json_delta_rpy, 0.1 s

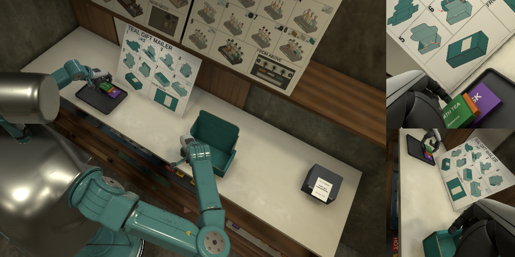R 418 -272 932, 3 2 -100, 71 71 4, 33, tips 15 14 125, 15 80 125, 6 43 74. L 542 284 840, 1 0 -100, -100 1 -1, 40, tips 15 -9 124, 15 -84 125, 6 -44 74. Base. Camera -30 -537 1945, 47 25 -85, 54 -84 5

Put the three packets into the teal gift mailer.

{"left": {"position": {"x": 0.7, "y": -0.1, "z": -2.0}, "grip": 0.41}}
